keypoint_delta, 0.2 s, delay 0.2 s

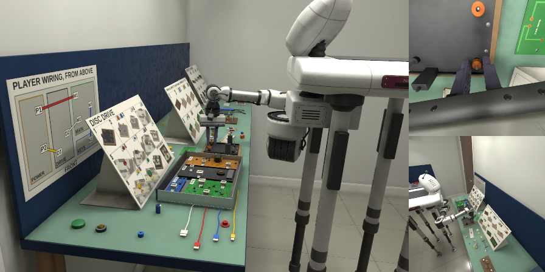R 44 456 1392, 0 100 0, -99 0 -10, 21. Base. Camera 1312, 1 30 95, 100 -2 0

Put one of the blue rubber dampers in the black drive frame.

R499456497 B500500500
